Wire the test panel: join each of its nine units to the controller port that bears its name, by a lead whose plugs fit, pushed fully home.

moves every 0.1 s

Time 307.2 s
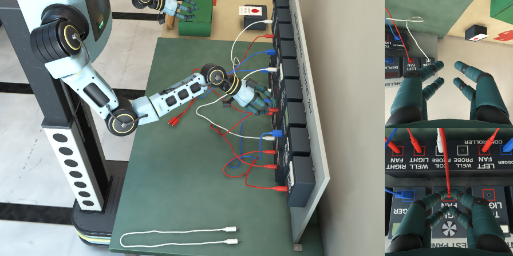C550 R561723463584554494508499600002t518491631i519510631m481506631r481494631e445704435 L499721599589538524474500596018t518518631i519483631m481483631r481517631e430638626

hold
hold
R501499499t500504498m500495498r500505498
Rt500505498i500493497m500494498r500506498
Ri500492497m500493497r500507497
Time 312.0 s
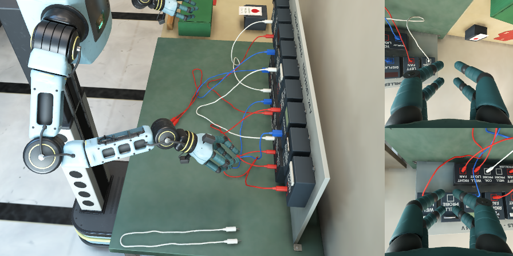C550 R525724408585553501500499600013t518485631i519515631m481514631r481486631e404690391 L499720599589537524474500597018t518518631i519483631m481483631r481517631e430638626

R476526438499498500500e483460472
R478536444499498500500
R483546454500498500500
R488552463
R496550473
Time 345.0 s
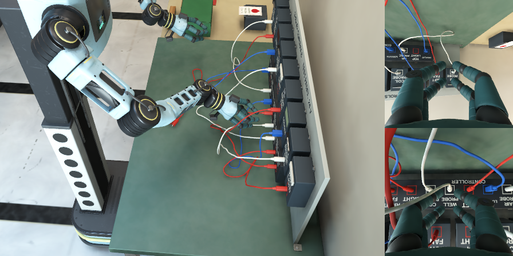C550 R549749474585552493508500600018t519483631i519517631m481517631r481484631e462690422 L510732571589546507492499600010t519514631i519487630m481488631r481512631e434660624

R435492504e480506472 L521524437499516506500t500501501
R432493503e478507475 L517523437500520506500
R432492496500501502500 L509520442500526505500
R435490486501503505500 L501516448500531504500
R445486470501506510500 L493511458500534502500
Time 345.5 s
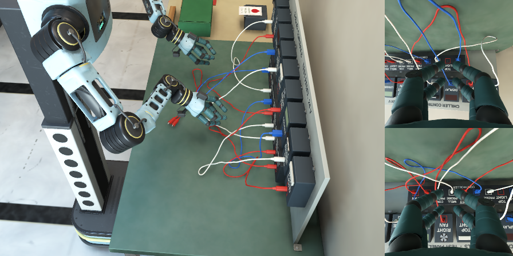C550 R520746472582556492510499600017t519483631i519517631m481517631r481483631e452692409 L515742545582552477527500596012t518514631i519486631m481486631r481514631e440674617

R456484456502509514500 L486508465500535501500
R467483446502510515500 L483505471500536501500
R474482440502511513500e480470457 L482505473500536501500
R477482437501511508500 L482504474500536501500
R477481437500510502500 L482505474500536500500
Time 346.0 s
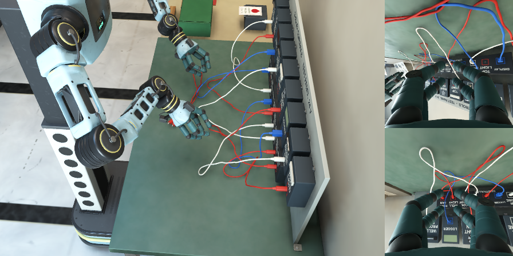C550 R506739448569570483524499597018t519483631i519517631m481517631r481483631e442682390 L508744531559553439572500569012t518514631i519486631m481486631r481514631e442672618

R475482438498509494500 L482504474500536500500
R474482438496509487500 L482504474500536500500
R473482439494508483500 L482504475501536500500
R473482439494507482500 L482505475501535501500
R473482439494506484500 L483505475501535501500
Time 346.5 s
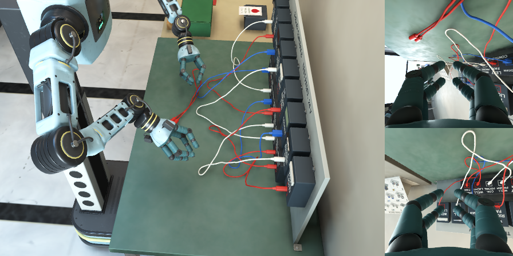C550 R495731421578555471535499594018t519483631i519517631m481517631r481483631e424667377 L500746519520553417597500523012t518514631i519486631m481486631r481514631e449673614

R473482439494505486500 L483505474501535501500
R474482440495504489500 L483505474501536500500
R476483443496504491500 L483505473500535500500
R479485450497503493500 L483505473500534500500
R483487458497503494500 L483505473500532500500
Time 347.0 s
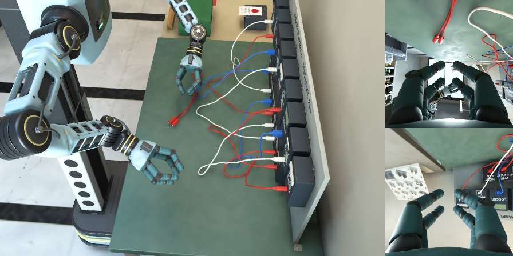C550 R485723396583541463540499592018t519483631i519517631m481517631r481483631e411647372 L492749506475553419596500471012t518514631i519486631m481486631r481514631e462679603

R486490468498502496500 L483508473501528500500
R490492476 L483510473501523500500
R493496486499501498500 L485512477501514500500
L488511482
R498499500 L492508490
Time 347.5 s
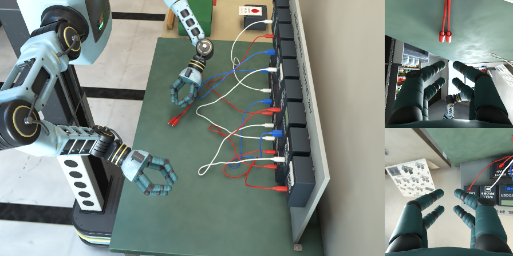C550 R482721388584538461542499591018t519483631i519517631m481517631r481483631e408640372 L485753496455553428585500447012t518514631i519486631m481486631r481514631e470684588

hold
L498501500
L499500500
L499500500
hold
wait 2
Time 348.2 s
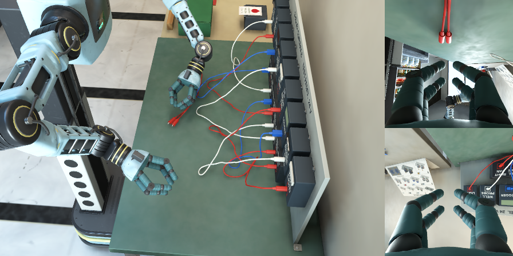C550 R482721388584537461542499591018t519483631i519517631m481517631r481483631e408640372 L485754495455553428585500447012t518514631i519486631m481486631r481514631e470685587

hold
R499499502 L499500502
R499499503 L499500503
hold
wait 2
L497505497t500496500i500504500m500504500r500496500
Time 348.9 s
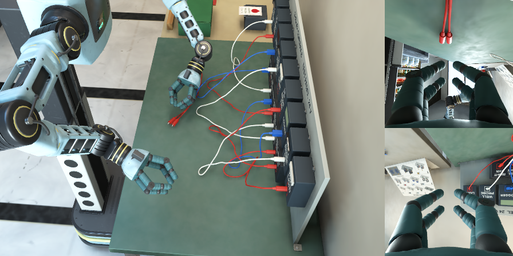C550 R482721389584537461542500591018t519483631i519517631m481517631r481483631e408640372 L485754496455553428585500447012t518514631i519486631m481486631r481514631e469685588

L495511493t500494500i500505500m500506500r500494500
L493518489499501500500i500505500
L492521488t500494500i500505500m500506500r500494500
L493521489t500495500i500505500m500506500r500494500
L494519492t500497500i500503500m500503500r500497500
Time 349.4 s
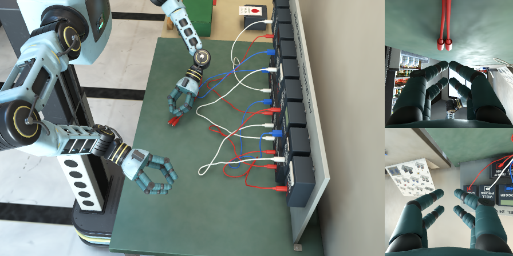C550 R482721389584537461542500591018t519483631i519517631m481517631r481483631e408640372 L482761492454552428585500447000t518507632i519492631m481493632r481507632e469689581

L496516496t500495498i500506497m500507497r500493497
L497513499t500492496i500512495m500512494r500488494
Lt500495498i500508497m500508497r500492497
Li500506498m500506498r500494498
hold
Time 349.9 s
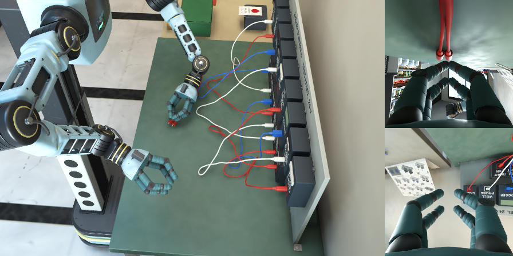C550 R482721389584537461542500591018t519483631i519517631m481517631r481483631e408640372 L481766490455553428585500447000t518505631i519493631m481494632r481506632e468692578

Lt500497498
Li500505497m500505497r500495497
hold
L499500501
L500502501i500505498
L499503501t500497499
L499504501
L499504501i500504498
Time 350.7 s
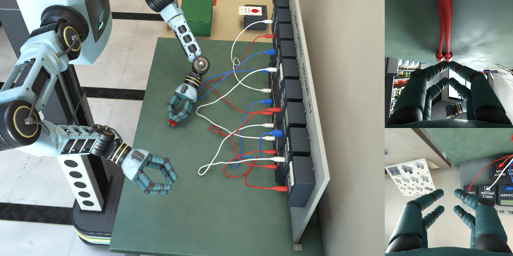C550 R482721389584537461542499591018t519483631i519517631m481517631r481483631e408640372 L481767490455553428585500447000t518506631i519493631m481494631r481506631e468692577

L499504501
L500503500t500496498i500506497m500506497r500494497
L502503499t500495498i500508497m500508497r500492497
L499499501m500509496r500491496
Lt500495498i500509497
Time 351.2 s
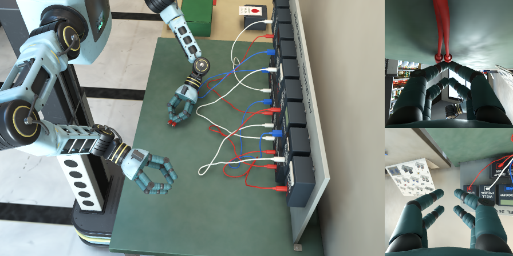C550 R481721389584537461542500591018t519483631i519517631m481517631r481483631e408640372 L482768490455553428585500447000t518505631i519493631m481494631r481506631e468692576

hold
Lt500494497i500510496m500510496r500491496
Lt500494498
hold
L501500500t500493497i500511495m500511495r500489495
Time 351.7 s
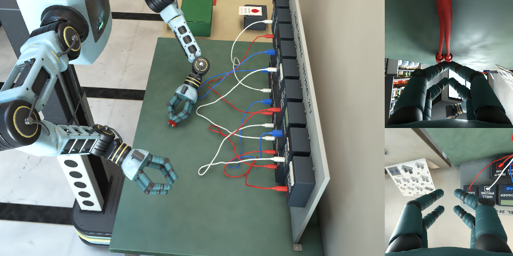C550 R482721389584537461542499591018t519483631i519517631m481517631r481483631e408640372 L481768490455553428585500447000t518505631i519493631m481494631r481506631e468692577

L505500498
L508500495
L510500494
L508500495
L505500497
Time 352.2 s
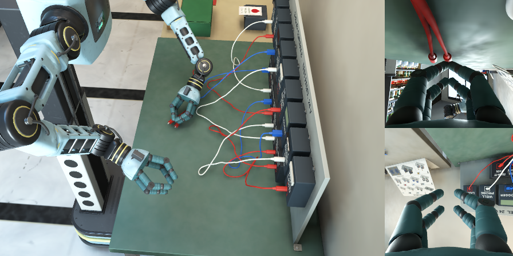C550 R482721389584537461542500591018t519483631i519517631m481517631r481483631e408640372 L484768488454553428585500447000t518505631i519493631m481494631r481506631e469693573

hold
L501500500
hold
hold
L500495500t500495498i500509496m500509496r500491496
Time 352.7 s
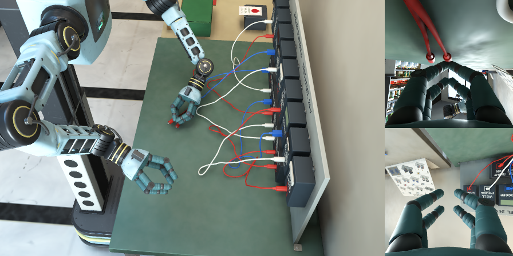C550 R482721389584537461542499591018t519483631i519517631m481517631r481483631e408640372 L485768488455553428585500447000t518505631i519493631m481494631r481506631e469693573

L501489501t500501499i500503498m500502498r500498498
L502481503t500507500i500495500m500494500r500506500
L504476506t500509500i500493500m500492500r500508500
L507474510
L510475512m500495500
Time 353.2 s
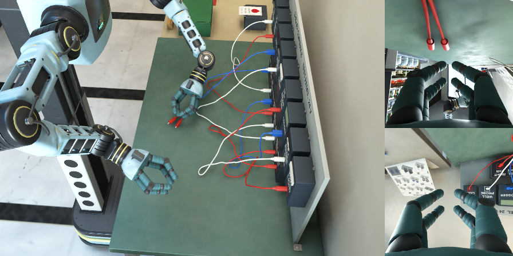C550 R482721389584537461542499591018t519483631i519517631m481517631r481483631e408640372 L487759490455553428585500447010t518513631i519487631m481487631r481513631e470689578

L509480511500499500500
L508485509i500499500
L504492506
L502495503
L500498502
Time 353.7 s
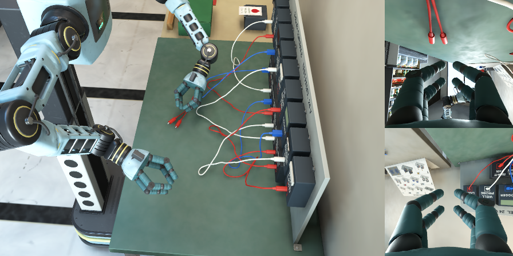C550 R482721389584537461542500591018t519483631i519517631m481517631r481483631e408640372 L490754493456553428585500448012t518514631i519486631m481486631r481514631e471686582

hold
hold
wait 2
L498508503500498500500t500495500i500505500m500504500r500495500
L498517506500496500500
L497526509500494500500m500504500
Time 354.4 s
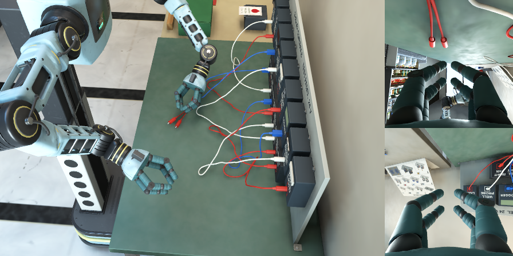C550 R482721389584537461542499591018t519483631i519517631m481517631r481483631e408640372 L490758494458553427587500450004t518510631i519490631m481489631r481511631e471687582

L496530510500493500500t500495500i500505500m500505500r500495500
L496529507500494500500t500495500i500505500r500495500
L497525504i500505500m500505500r500495500
L498520501t500498500i500502500m500503500r500498500
L498515500t500496499i500506498m500506498r500495498
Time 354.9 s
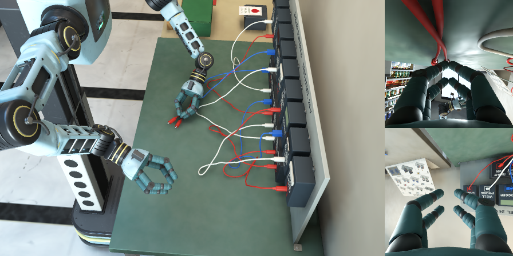C550 R482721389584537461542500591018t519483631i519517631m481517631r481483631e408640372 L489769496462553424590500455000t518507631i519493632m481493631r481507631e467692579

L499508500t500495498i500507497r500494497
Lt500493497i500511495m500510495r500490495
Lt500493496m500510495r500489495
Lt500493497i500511495
hold
Lr500490496
L500502502500499500500t500498498i500506497m500505497r500495497
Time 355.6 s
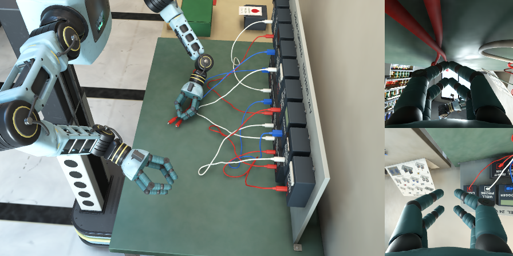C550 R482721389584537461542499591018t519483631i519517631m481517631r481483631e408640372 L489770495462553424590500456000t518505631i519494631m481494631r481505631e466693578

L500503502t500505499i500497499m500496499r500504499
L500503502500499499500t500510500i500491500m500491500r500510500
Lt500510500i500490500m500491500r500510500
Lt500507501i500489501m500493501r500508501
Li500488502
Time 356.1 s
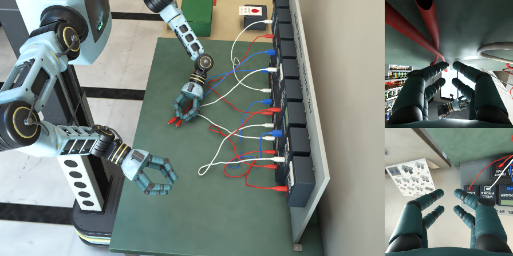C550 R482721388584537461542499591018t519483631i519517631m481517631r481483631e408640372 L489771495463553423590500457009t518515631i519490629m481485631r481514631e466693578

L496502501t501502500i500488502
L494502498t501502500i500488502
L492502495i500488503
L490502493t501502501i500489503
L491502493i500490503
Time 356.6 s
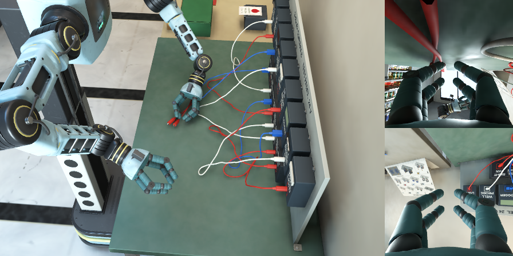C550 R482721389584537461542500591018t519483631i519517631m481517631r481483631e408640372 L488771494464553423590499457017t519517631i519484629m481484631r481516631e466693578

L492502494i500491503
Lt500500501i500492503
L495502498i500493503
Li500494503
Li500495503
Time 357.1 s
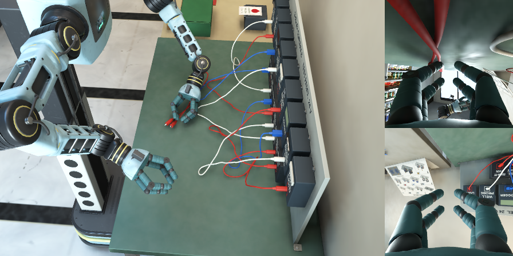C550 R482721389584537461542500591018t519483631i519517631m481517631r481483631e408640372 L487770493464553424590499457020t518517632i519481631m481484631r481516631e466693578

hold
Lt500499500i500495503
Li500496502
L497503499
Lt501499499
Li500496502
